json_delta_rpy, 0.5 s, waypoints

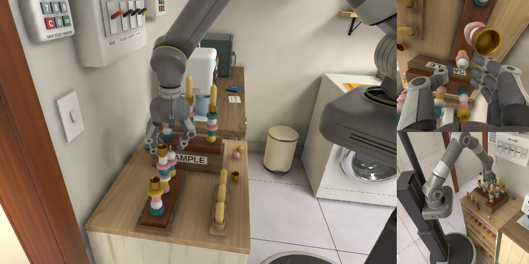R 504 352 152, 11 -4 -99, 58 82 3, 42, tips 0 -34 176, 30 31 178, 0 31 178, -30 31 178. Base. Camera -44 728 564, 65 -59 -48, -66 -75 2

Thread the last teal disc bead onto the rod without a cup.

{"arm": {"position": {"x": -0.7, "y": 0.1, "z": 28.0}, "rotation": {"roll": -0.1, "pitch": 0.1, "yaw": 0.0}, "grip": 0.28, "thumb": {"thumb_x": 0.0, "thumb_y": -0.9, "thumb_z": -0.1}, "index": {"index_x": 0.0, "index_y": 0.1, "index_z": -0.1}, "middle": {"middle_x": 0.0, "middle_y": 0.2, "middle_z": -0.1}, "ring": {"ring_x": 0.0, "ring_y": 0.4, "ring_z": 0.1}}}
